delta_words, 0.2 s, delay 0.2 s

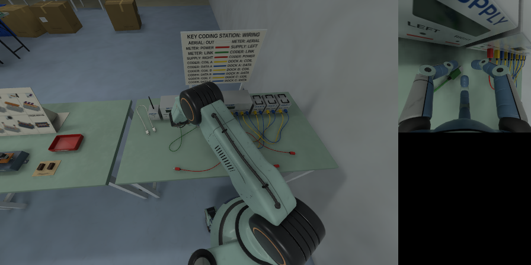R 12 719 586, 53 67 53, 85 -36 -39, 31, tips 0 -23 147, 20 12 147, -20 12 147. Base. Head -11 56. Camera 767, 0 83 55, 100 0 0

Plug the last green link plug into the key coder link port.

R right 1 down 5 near 5 cw 5 close 1t500500500i500500500m500500500 B500500500
